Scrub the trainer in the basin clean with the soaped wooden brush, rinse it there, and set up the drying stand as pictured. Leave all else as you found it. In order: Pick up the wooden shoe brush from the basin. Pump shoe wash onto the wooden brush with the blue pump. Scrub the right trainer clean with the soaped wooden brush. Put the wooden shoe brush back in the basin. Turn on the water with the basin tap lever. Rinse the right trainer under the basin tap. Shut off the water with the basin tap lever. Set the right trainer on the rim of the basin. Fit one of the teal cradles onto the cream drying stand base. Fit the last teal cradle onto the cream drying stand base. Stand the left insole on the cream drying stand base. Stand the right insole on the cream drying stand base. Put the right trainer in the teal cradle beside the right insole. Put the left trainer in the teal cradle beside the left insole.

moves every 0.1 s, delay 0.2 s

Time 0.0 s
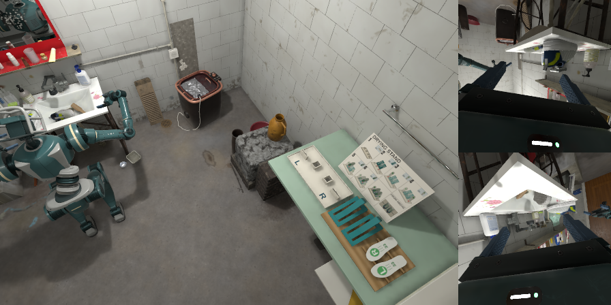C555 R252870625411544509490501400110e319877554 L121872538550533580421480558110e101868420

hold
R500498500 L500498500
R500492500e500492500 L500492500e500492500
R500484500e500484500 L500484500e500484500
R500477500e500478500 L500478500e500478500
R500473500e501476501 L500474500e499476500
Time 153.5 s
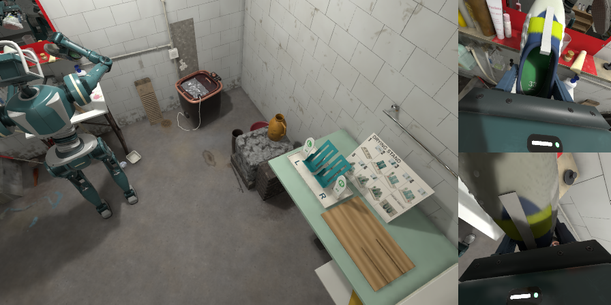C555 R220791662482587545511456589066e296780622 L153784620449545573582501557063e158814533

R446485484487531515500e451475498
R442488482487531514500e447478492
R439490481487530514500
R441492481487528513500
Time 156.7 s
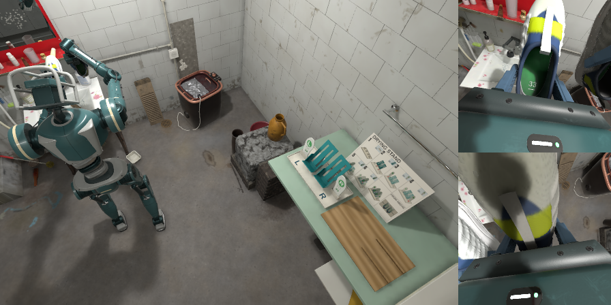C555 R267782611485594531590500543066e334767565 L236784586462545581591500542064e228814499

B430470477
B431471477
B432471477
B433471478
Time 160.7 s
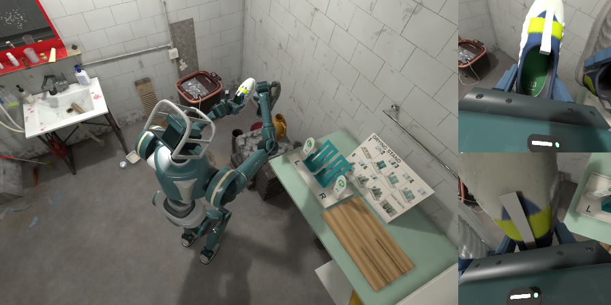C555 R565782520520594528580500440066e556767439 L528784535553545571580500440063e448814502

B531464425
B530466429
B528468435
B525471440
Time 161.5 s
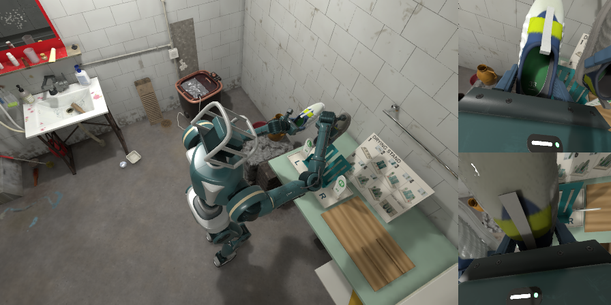C555 R633782465530594519552501415066e595767393 L605784493576545546552501414064e518814492

B511489476
B507493484
B503497492
hold
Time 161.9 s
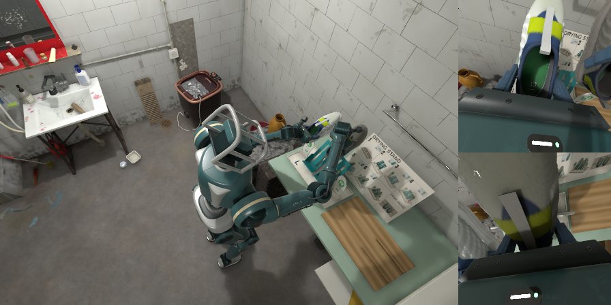C555 R644782452531594516545501411066e600767383 L618784481580545540545501411064e531814487

hold
hold
hold
L506521488505500490500
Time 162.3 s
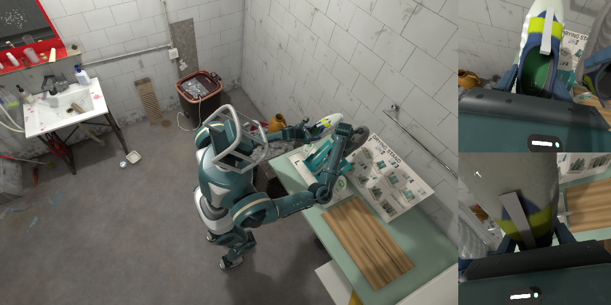C555 R644782451531594516545500411066e600767382 L618784481580545540544500410064e532814487

L511542477509500481500
L510557474509500481500
L508558480507501485500e466526494
L506558486505501489500e473519495
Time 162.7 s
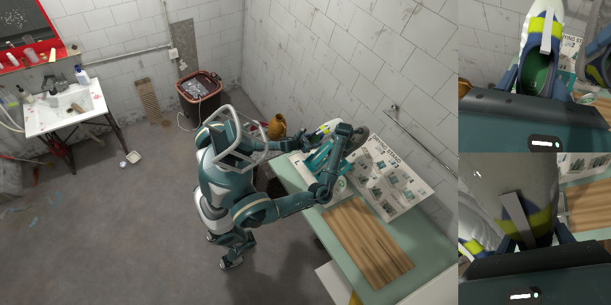C555 R644782451531594516545500411066e600767382 L622798474586525544545500411063e521824485

L506553491503501492500e481513494
L507546496502501495500e489508494
L507538500e494504496
L505523502
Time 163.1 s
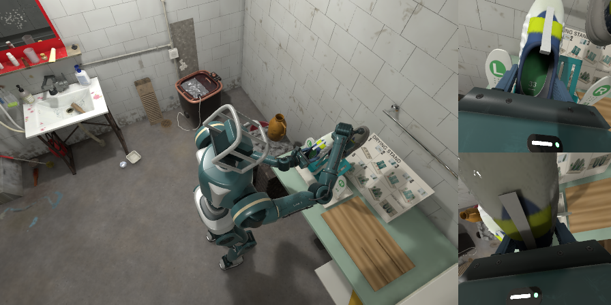C555 R644782451531594516545500411066e600766382 L625820470589511544544500410063e512830482

L502509501
hold
hold
hold
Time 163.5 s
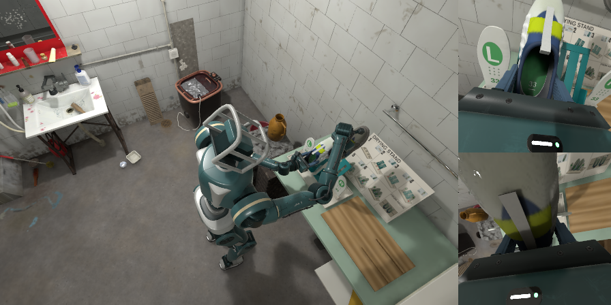C555 R644782451531594516545500411066e600766382 L626827470589511544544500410063e512831482

hold
hold
L499498500
hold
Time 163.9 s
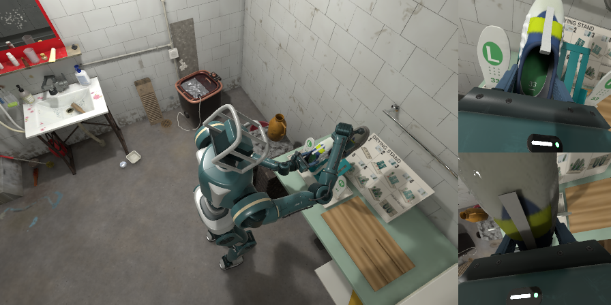C555 R644782451531594516545500411066e600766382 L626827470589511544544500410063e512831482

hold
hold
L501504501
L503508502
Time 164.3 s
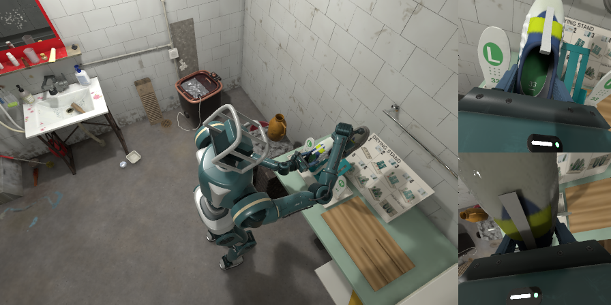C555 R644782451531594516545500411066e600766382 L626827470589511544544500410063e512831482

L505513502
L507515502500500500500
L505515502
L502513501500500500519
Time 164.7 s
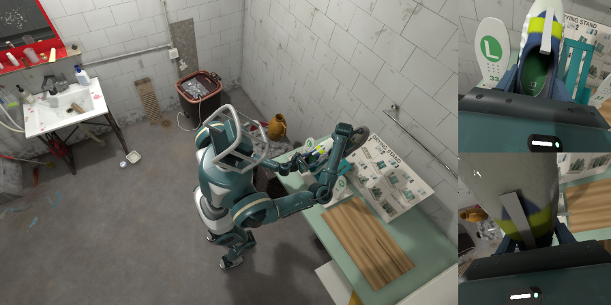C555 R644782451531594516545500411066e600766382 L628832471589512544544500410063e512831481

L500507500
L500502500
hold
hold
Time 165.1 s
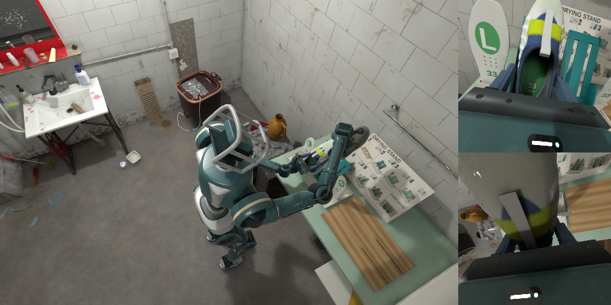C555 R644782451531594516545500411066e600766382 L629835472589511544544500410080e512831480

hold
hold
L500499500
R498503499 L497499499
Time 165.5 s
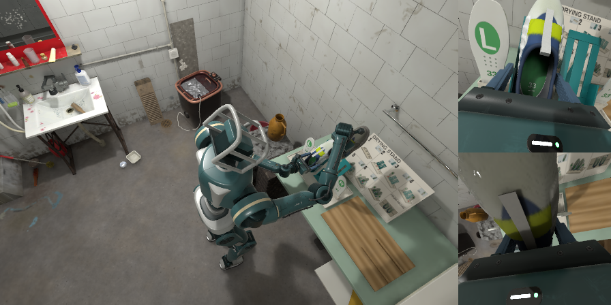C555 R644782451531594516545500411066e600766382 L629835472589512544544500410082e512831480

R492525494 L479497490
R485549488 L460495482500500501500e473512503
R482562484 L452491485498500504500e469511508
R482562485 L454487497497501508500
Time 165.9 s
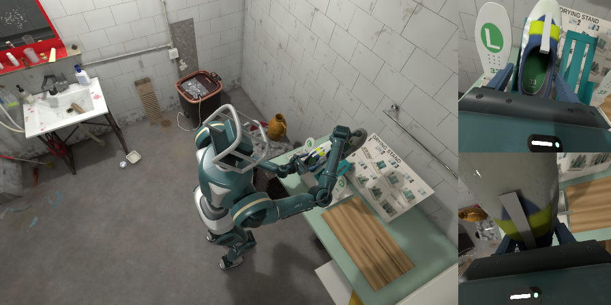C555 R641792449531594516545500411066e601775377 L621834468589512544544500410082e506834480

R485558488 L458483514494501514500
R490554492 L460478528491502520500e484494529
R498547497 L461474537490503524500e493486537
R504539501 L461472541489504526500e502481538
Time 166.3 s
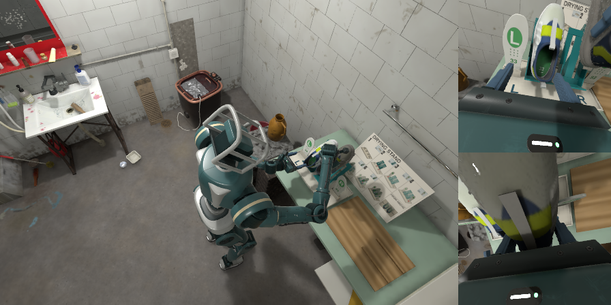C555 R635817444531594516545501411066e598792367 L602827472586532540542500409082e496834489

R505522502 L462471542489504526500
R502507501 L464472538490504525500
L475481524494503516500
L489492509497501507500
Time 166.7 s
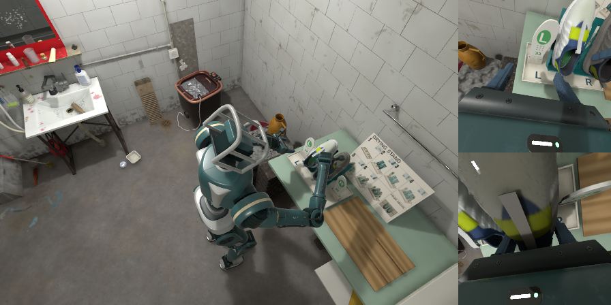C555 R636828444531594516545501411066e596797366 L587815489570566528537500407082e498826503

L498499502
hold
hold
hold
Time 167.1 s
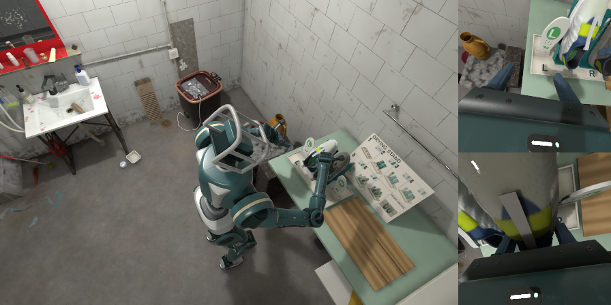C555 R636828444531594516545501411066e596797366 L584813491566571525536500407082e499825505

hold
R505504502499500499500
R510509504
R511514504
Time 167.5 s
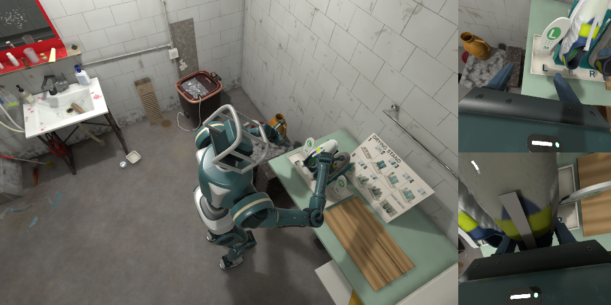C555 R637828444531594516545500411066e596797367 L584813491566571525536500407082e499825505

R509515504
R506515502
R503513501500500500515
R501508500
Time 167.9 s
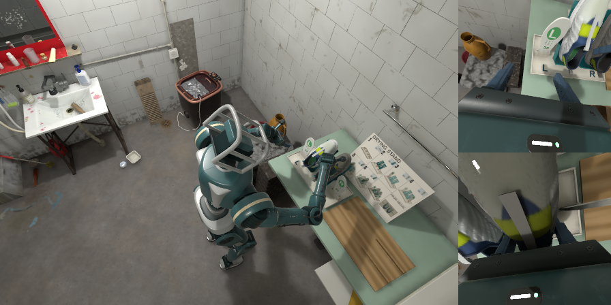C555 R641834446531594515545500411066e596797369 L584813491566571525536500407082e499825505

hold
hold
hold
hold
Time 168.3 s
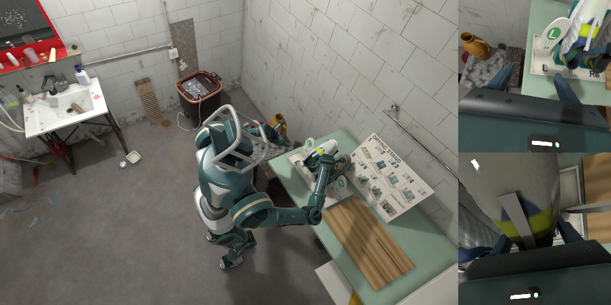C555 R641837446531594515545500411081e595798369 L584813491566571525536500407082e499824505

R500499500
hold
R499496500
R493479497
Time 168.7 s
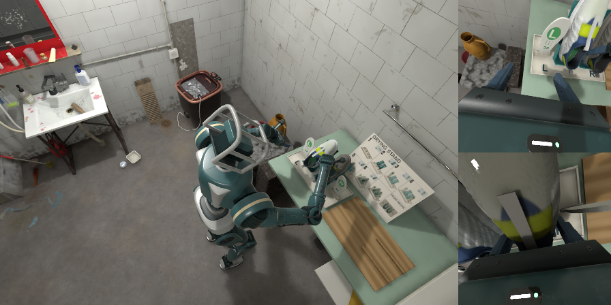C555 R641837446531594515545499411081e595798369 L584813491566571525536500407082e499825505

R486461493e507487491
R482453488
R481456484
R479461478
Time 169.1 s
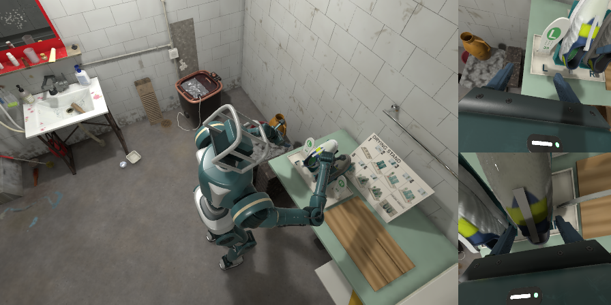C555 R636823443532594515545500411081e597794366 L584813491566571525536500407082e499824505

R477465472e507487475
R476468467e509477466
R477472466e508471463
R485483478e505476474
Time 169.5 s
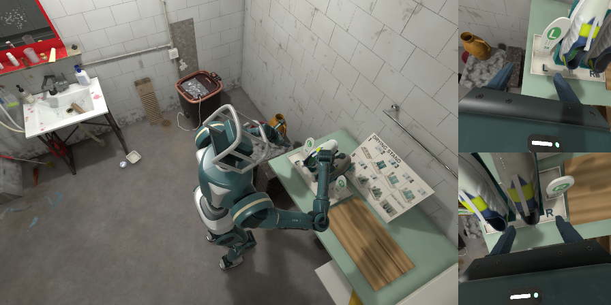C555 R627808432532594515545499411081e600788356 L584813491566571525536500407082e499825505

R494494491e502487488
Re501495497
R500500500
hold
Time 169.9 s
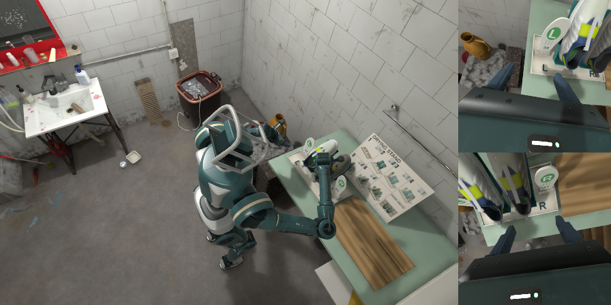C555 R623804426531594515545499411081e602782349 L584813491566571525536500407082e499825505

hold
hold
hold
hold
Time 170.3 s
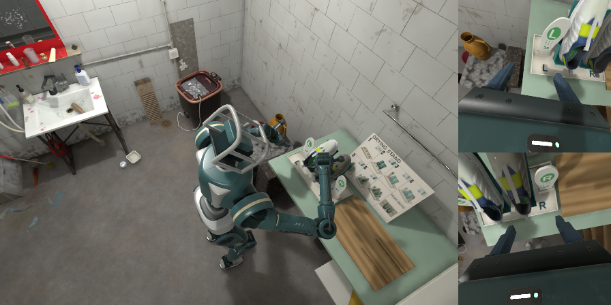C555 R623804426531594515545499411081e602782349 L584813491566571525536500407082e499825505

hold
hold
hold
hold
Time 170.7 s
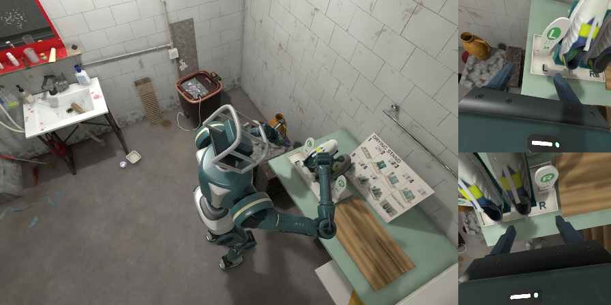C555 R623804426531594515545499411081e602782349 L584813491566571525536500407082e499825505

hold
hold
hold
hold
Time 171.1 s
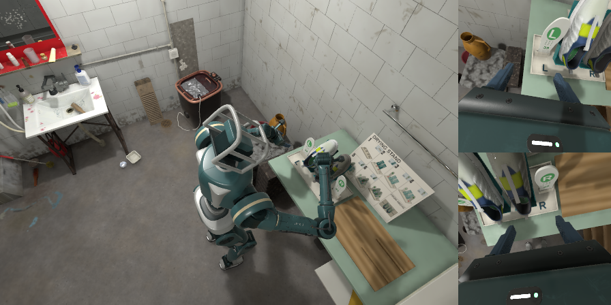C555 R623804426531594515545499411081e602782349 L584813491566571525536500407082e499825505

hold
hold
hold
hold
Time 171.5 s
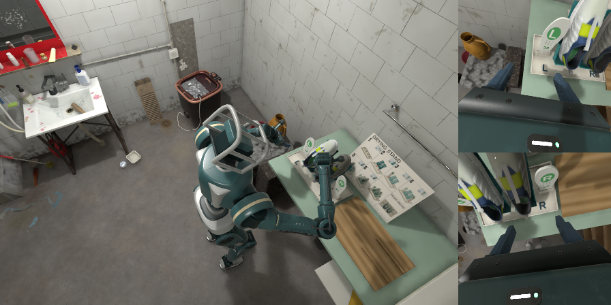C555 R623804426531594515545499411081e602782349 L584813491566571525536500407082e499825505

done
